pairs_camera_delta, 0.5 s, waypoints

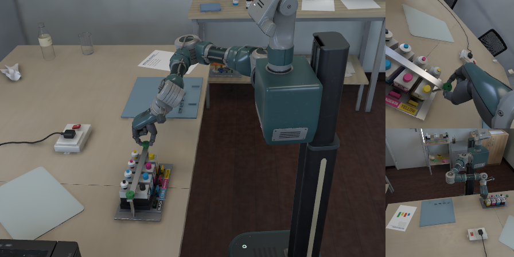R -166 49 1528, 5 79 61, -99 -2 11, 9, tips 15 30 124, 16 64 125, 6 45 63, -10 43 56, -22 42 50. Base. Camera 1768, -5 -82 -57

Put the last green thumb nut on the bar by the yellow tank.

position x=+0 y=+4 z=+3 grip=-9 thumb thumb_x=+0 thumb_y=+1 thumb_z=-1 index index_x=+0 index_y=-1 index_z=+0 middle middle_x=+0 middle_y=+0 middle_z=+0 ring ring_x=+0 ring_y=-1 ring_z=+1 little little_x=+0 little_y=+0 little_z=+0 | base forward=+0 left=+0 turn_left=+0.0
